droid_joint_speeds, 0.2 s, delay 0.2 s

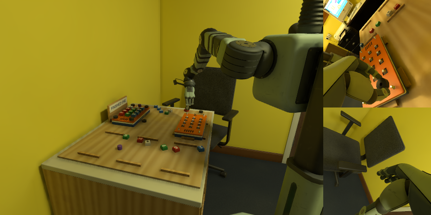R joints 142 53 50 130 66 11 -13, 460 -249 245, 0 0 -100, 100 -10 0, 81, tips 13 -10 103, 18 89 104, 3 90 105, -11 90 102. L joints 109 -6 7 65 38 -76 138, 487 219 83, 2 0 -100, 96 -27 2, 12, tips 11 -22 104, 13 -56 105, 6 -38 55, -8 -35 49. Torso joints 709. Base. Camera -449 585 433, 92 -21 -33, -23 -97 0

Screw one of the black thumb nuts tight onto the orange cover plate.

[0.00, 0.00, 0.00, 0.00, 0.00, 0.00, 0.00, 0.00, 0.000, 0.000, 0.000, 0.000, 0.000, 0.000, 0.000, 0.000, 0.000, 0.000, 0.000, 0.000, -0.13, -0.08, -0.11, -0.15, -0.01, -0.08, 0.02, 1.00, 0.000, 0.000, 0.000, 0.000, 0.000, 0.000, 0.000, 0.000, 0.000, 0.000, 0.000, 0.000, 0.000, 0.000, 0.000, 0.00]
